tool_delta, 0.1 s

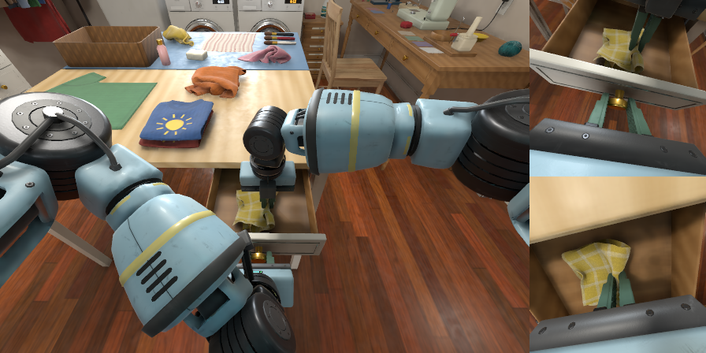R 7 432 301, 1 100 0, 100 -1 0, 7. L -12 438 167, 0 71 70, 100 0 0, 32. Base. Camera 1173, 0 75 67, 100 0 0

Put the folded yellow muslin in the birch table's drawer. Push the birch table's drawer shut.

R500514510500500500499 L501501499500500500490
